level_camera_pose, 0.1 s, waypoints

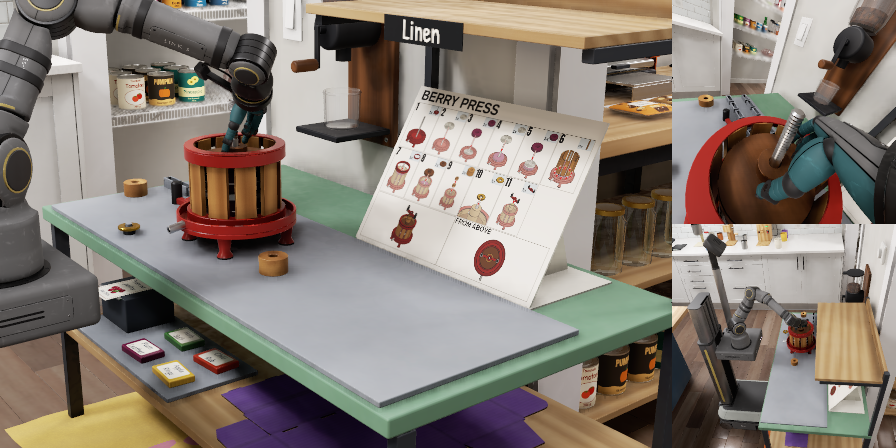R -171 370 1645, -39 90 19, 39 -2 92, 39, tips 13 4 105, 13 74 105, 5 37 61. Base. Camera 558, 0 30 95, 100 0 0
R457592661461590519539498592039t500500500i500500500m500500500 B500500500

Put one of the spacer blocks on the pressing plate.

R460587659459589519539498592040t500499500 B500499500
